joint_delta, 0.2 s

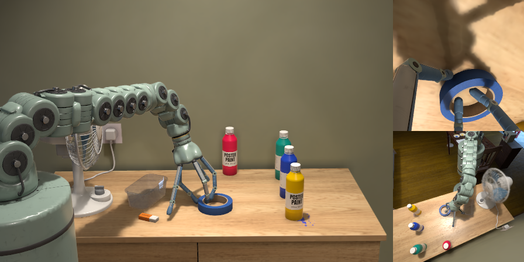R joints 64 33 -9 0 -23 27 92, 340 -582 840, -25 -24 -94, -66 -66 35, 37, tips 0 -24 191, 138 -45 166, 14 20 191, -15 20 191, -136 -44 168. Torso joints 219. Camera -1261 -58 1654, 90 -29 -32, -31 -95 -2

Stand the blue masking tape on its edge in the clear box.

R500501500500500500500490t500505500i500500500m497496500r503496500l498499498
